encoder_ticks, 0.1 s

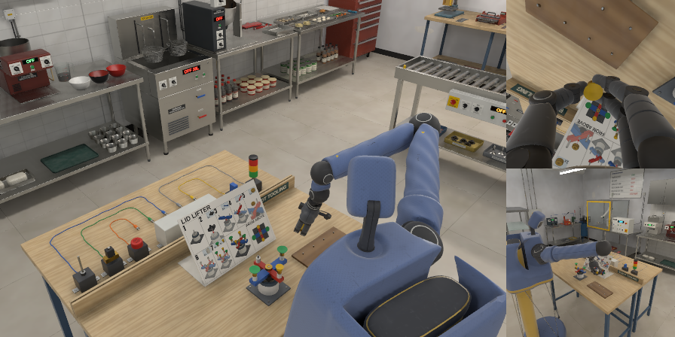R joints 114 52 -119 136 -72 -20 45, 634 -274 146, 38 -3 -92, -54 80 -26, 4, tips 0 -15 176, 15 12 178, -15 11 178. Torso joints 730. Base. Camera -509 672 1372, 72 -44 -53, -53 -85 -1
3345,2638,694,3600,1233,1823,2557,4,0,-15,176,15,12,178,-15,11,178,730,0,0,2048

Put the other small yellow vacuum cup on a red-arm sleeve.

3348,2571,724,3608,1243,1854,2709,0,0,-6,172,15,3,174,-15,4,175,729,0,0,2048
